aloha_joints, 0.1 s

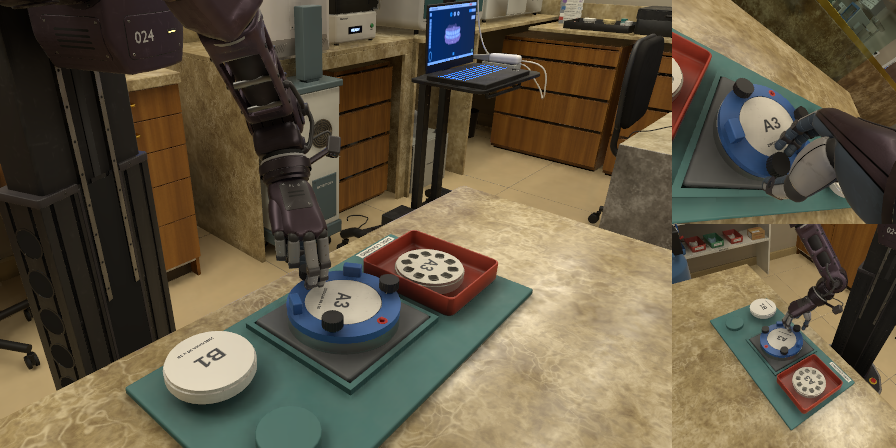R joints 99 21 -144 116 52 -74 156, 442 -153 66, -1 0 -100, 68 -74 -1, 32, tips 13 17 105, 20 61 106, 5 62 105, -8 34 55, -18 33 49. Torso joints 772. Base. Camera 699 -678 427, -34 82 -45, 92 39 0
[1.732, 0.375, -2.509, 2.016, 0.916, -1.283, 2.730, 0.40, 0.013, 0.017, 0.105, 0.020, 0.061, 0.106, 0.005, 0.062, 0.105, -0.008, 0.034, 0.055, -0.018, 0.033, 0.049, 0.772, 0.000, 0.000, 0.000]

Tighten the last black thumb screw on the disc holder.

[1.669, 0.577, -2.454, 2.110, 0.549, -1.222, 2.354, 0.40, 0.013, 0.016, 0.105, 0.020, 0.061, 0.106, 0.005, 0.062, 0.105, -0.008, 0.034, 0.056, -0.018, 0.033, 0.050, 0.774, 0.000, 0.000, 0.000]
